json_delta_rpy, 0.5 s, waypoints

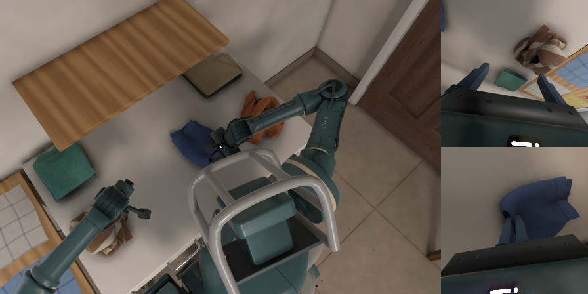R 376 -183 825, 32 29 -90, 95 -4 32, 7. L 401 170 981, 38 0 -92, -24 97 -10, 103. Base. Camera 7 129 1891, 31 -30 -90, -68 -73 1

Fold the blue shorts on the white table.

{"right": {"position": {"x": -4.7, "y": -0.8, "z": -9.4}, "rotation": {"roll": 0.0, "pitch": 3.4, "yaw": 0.0}, "grip": 0.11}, "left": {"position": {"x": 15.7, "y": -51.3, "z": -17.2}, "rotation": {"roll": -10.1, "pitch": 5.4, "yaw": 11.8}, "grip": 0.85}, "base": {"forward": -0.2, "left": 0.0, "turn_left": 0.0}}
